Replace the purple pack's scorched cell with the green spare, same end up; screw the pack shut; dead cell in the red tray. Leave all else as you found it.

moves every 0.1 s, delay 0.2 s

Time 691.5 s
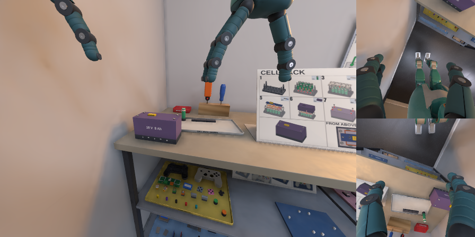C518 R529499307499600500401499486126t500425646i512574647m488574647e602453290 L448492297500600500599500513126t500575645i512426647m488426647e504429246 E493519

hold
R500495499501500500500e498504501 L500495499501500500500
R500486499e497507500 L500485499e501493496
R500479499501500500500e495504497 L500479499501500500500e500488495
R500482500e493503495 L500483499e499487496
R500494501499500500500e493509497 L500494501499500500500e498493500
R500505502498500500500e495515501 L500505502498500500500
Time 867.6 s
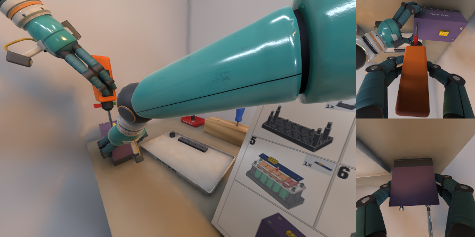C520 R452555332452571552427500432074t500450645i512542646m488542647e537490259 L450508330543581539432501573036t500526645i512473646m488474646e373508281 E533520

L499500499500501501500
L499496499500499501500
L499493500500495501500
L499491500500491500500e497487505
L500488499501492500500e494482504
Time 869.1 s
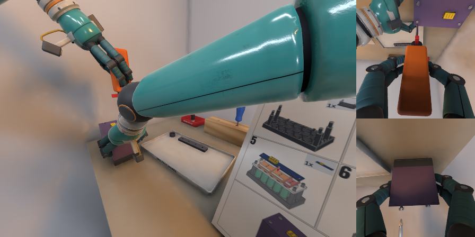C520 R452554332452571551427500432074t500450645i512542646m488542647e538489259 L459502338544582537434501575036t500527645i512474646m488475646e375494290 E533520

hold
L500504499
L500508498501500500500
L500513498
L499515499
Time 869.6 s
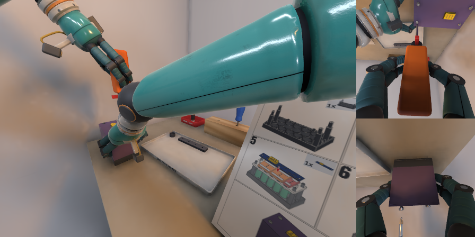C520 R452555332452571551427500432074t500450645i512542646m488542647e538490259 L459504338544582538434500575036t500527645i512474646m488475646e375495289 E533520

L500510499
L499508499
hold
hold
hold
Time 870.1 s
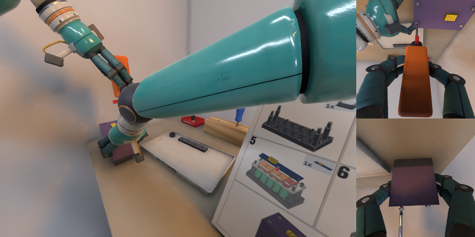C520 R452555332452571551427500432074t500450645i512541646m488541647e537490259 L459507338544581539434500575035t500527645i512475645m488475645e374498288 E533520

hold
hold
hold
hold
hold
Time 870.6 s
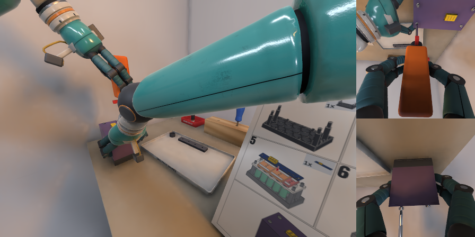C520 R452555332452571551427500432074t500450645i512541646m488541647e537490259 L459507338544581539434500575035t500527645i512475645m488475645e374498288 E533520

hold
hold
hold
hold
hold
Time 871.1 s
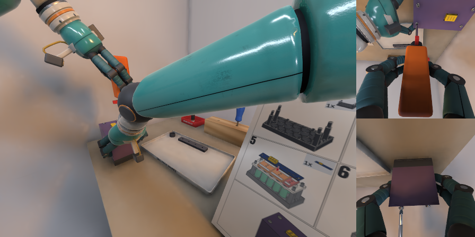C520 R452555332452571551427500432074t500450645i512541646m488541647e537490259 L459507338544581539434500575035t500527645i512475645m488475645e374498288 E533520

hold
hold
Rt500525499i500480497
hold
hold
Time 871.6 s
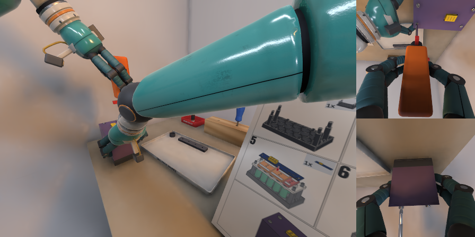C520 R452555332452571551427500432074t500450645i512541646m488541647e538490259 L459507338544581539434500575035t500527645i512475645m488475645e374498288 E533520

hold
hold
hold
hold
hold
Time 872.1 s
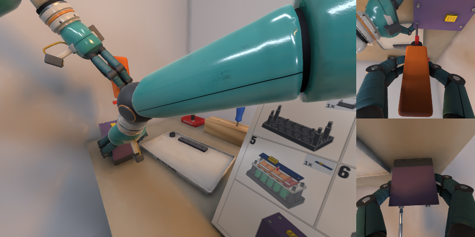C520 R452555332452571552427500432074t500450646i512541647m488541647e538490259 L459507338544581539434500575035t500527645i512475645m488475645e374498288 E533520

hold
hold
hold
hold
hold
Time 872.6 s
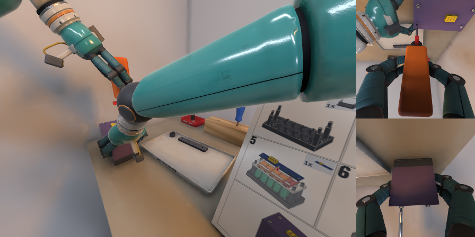C520 R452554332452571552427500432074t500450646i512541647m488541647e538490259 L459507338544581539434500575036t500527645i512475645m488475645e374498288 E533520

hold
L500504499
hold
hold
hold
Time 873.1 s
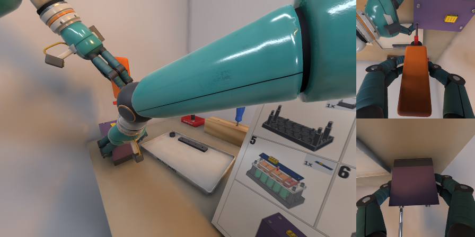C520 R452554332452571552427500432074t500450646i512541647m488541647e537490259 L459507338544581539433500574036t500527645i512474646m488475645e374498288 E533520

hold
L499505499
hold
L499506499
L499506499499503501500
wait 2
L499501499499502501500
L499497499499500501500
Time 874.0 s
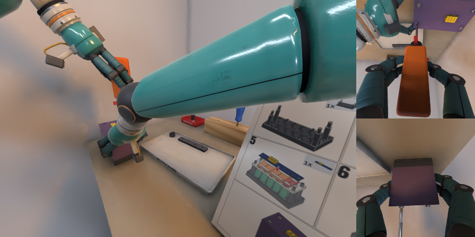C520 R452555332452571552427500432074t500450646i512542647m488541647e537490259 L459507338544581540432501573036t500527645i512474646m488475646e374498288 E533520

L500494499500496501500
L500492499501492500500
L500488499501492500500
L500487499500495500500
L500493499
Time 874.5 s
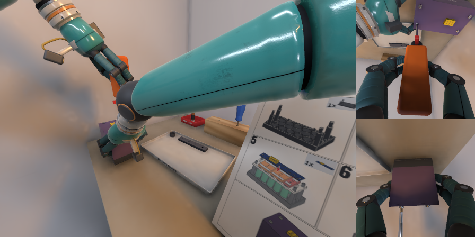C520 R452554332452571552427500432074t500450646i512541646m488541647e538489259 L459506338539581543425501566036t500527645i512474646m488475646e375495289 E533520

hold
L500500500500500500500
hold
Rt500519499i500485498m500485498 L502500500
Rt500506500i500495500m500495500 L511499505
Rt500499500i500501500m500501500 L522498510500501500500
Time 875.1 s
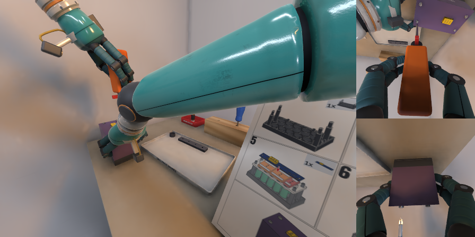C520 R452554332452571552427500432074t500450646i512542647m488541647e538489259 L459503338538581544423501564036t500527645i512474646m488475646e375492291 E533520

Rt500498500i500502500m500502500 L534497516500502500500
Rt500497500i500503500m500503500 L542497520500502500500
Rt500497500i500504500m500504500 L547496523500502500500
Rt500489500i500513500m500513500 L549496523500502500500
R501500499t500493500 L552496524500503500500
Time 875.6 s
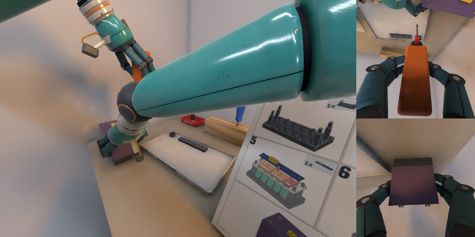C520 R452554332452571552427500432081t500446646i512545647m488545647e538489259 L477502347538582543425501566036t500527645i512474646m488475646e388483306 E533520

R502498498t500498500 L555496525501504500500
R504496497 L557496526501504500500
R504495496 L558496526500504500500
R504494495 L558497526500504500500
R505492494 L557497526501504499500
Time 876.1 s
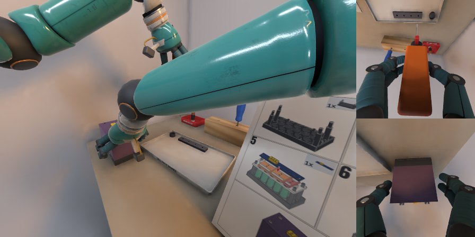C520 R453553331452571552427500432097t500442646i512556647m488556647e540488259 L506501362541582541429501570036t500527645i512474646m488475646e419486321 E533520

R506492494 L557498526501503499500
R505492494 L558498526500503500500
R505492495 L555503525500503500500
R504493495 L549509522t500470488i500523492m500523492
R504495495 L535518516501501499500
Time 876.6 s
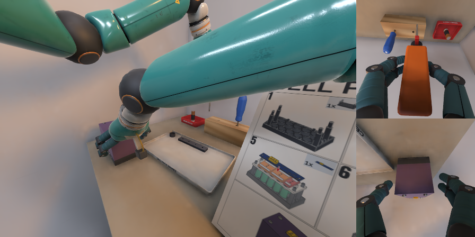C520 R456549328452571552427500432097t500442646i512556647m488556647e545486260 L536501377543582538433501574036t500527645i512474646m488475646e451482323 E533520

R503495496 L517523507501501499500
R502497497 L504521502
L499511500
hold
R500500500
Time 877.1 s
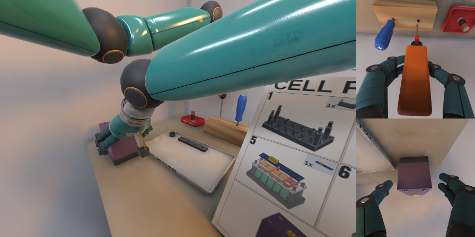C520 R458546326452571551427500432097t500442646i512556647m488556647e548484260 L545510382544581538434501575036t500527645i512474646m488475646e460483321 E533520

hold
L499500500
L497500501
L497501501
L498502500
L499509500
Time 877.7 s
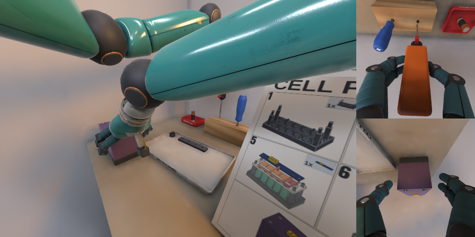C520 R458547326452571551427500432097t500442646i512556647m488556647e548484260 L544510382544581538434501575036t500527645i512474646m488475646e459484321 E533520

L500519500
L500527500
L500529500
L500527500
L500524499
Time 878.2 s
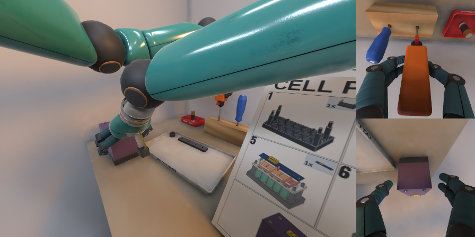C520 R458547326452571551427500432097t500442646i512556647m488556647e548484260 L544520382544581538434501575036t500527645i512474646m488475646e458488321 E533520

L500516499
L500507500
L500501500
hold
hold
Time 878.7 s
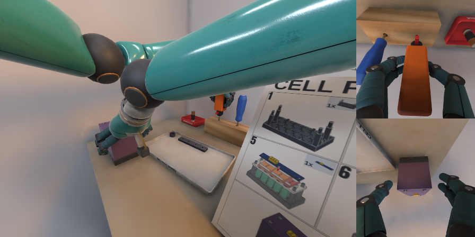C520 R458547326452571551427500432097t500442646i512556647m488556647e548484260 L544529382544581538434500575036t500527645i512474646m488475646e458494320 E533520

Lt500484495i500512497m500512497
Lt500500501i500501500m500501500
Lt500501500i500499500m500499500
Lt500502500i500497500m500498500
L500500500t500503499i500496500m500497500
Lt500507499i500492500m500492500
Lt500511499i500490500m500489500
Lt500508500i500491500
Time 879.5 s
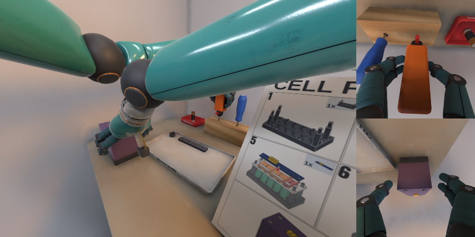C520 R458547326452571551427500432097t500442646i512556647m488556647e548484260 L544529382544581538434500575043t500531646i512470646m488471646e458494320 E533520

hold
hold
L497496498
L493489495
L489479491
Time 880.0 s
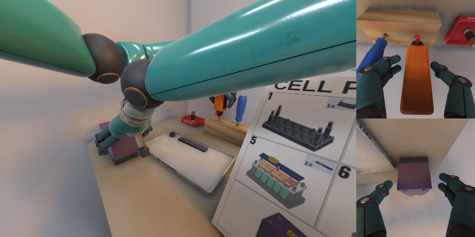C520 R458547326452571551427500432097t500442646i512556647m488556647e548484260 L544529382544581538434501575062t500540645i512461646m488461646e458494320 E533520

L485471487
L482466486
L483463487
L486466489
L490473491
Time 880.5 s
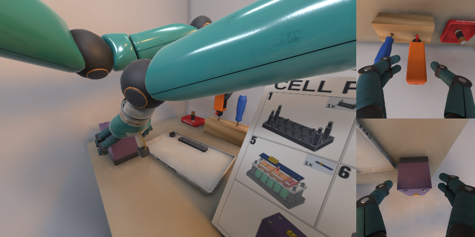C520 R458547326452571551427500432097t500442646i512556647m488556647e548484260 L538517377544581539434500575062t500540645i512461646m488461646e449491322 E533520

L494484494499500501500
L497492498
L500498500
hold
hold
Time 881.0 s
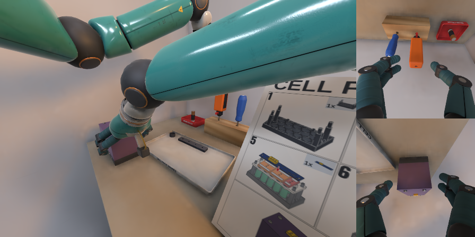C520 R458547326452571551427500432097t500442646i512556647m488556647e548484260 L533505372543582538434501575062t500540645i512461646m488461646e445486323 E533520

R502490497
R505480494
R508468492
R510461490
R511457488e519469498
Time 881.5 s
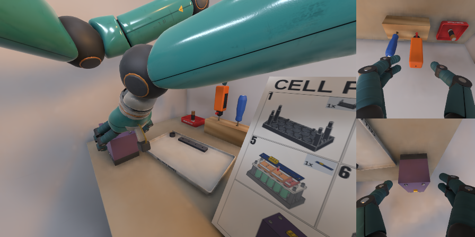C520 R460539324452571551427500432097t500442646i512556647m488556647e553479260 L533505372543582538434501575062t500540645i512461646m488461646e446486323 E533520

R510459488e517469497
R508466490
R506476493
R503487497
hold
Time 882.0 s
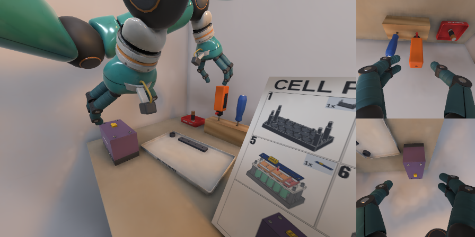C520 R464521319452571552427500432097t500442646i512556647m488556647e560467259 L533505372543582538434501575062t500540645i512461646m488461646e446486323 E533520

hold
hold
hold
hold
hold
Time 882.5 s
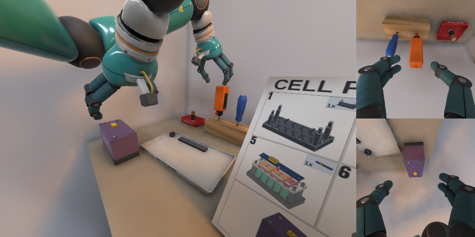C520 R465518319452571551427500432097t500442646i512556647m488556647e561465258 L533505372543582538434501575062t500540645i512461646m488461646e446486323 E533520

hold
hold
hold
hold
hold
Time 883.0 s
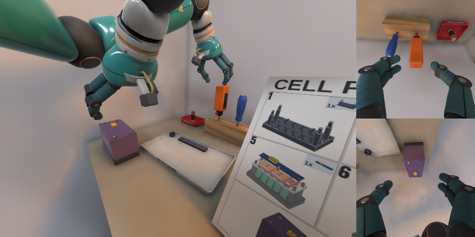C520 R465518319452571551427500432097t500442646i512556647m488556647e561465258 L533505372543582538434501575062t500540645i512461646m488461646e446486323 E533520

done
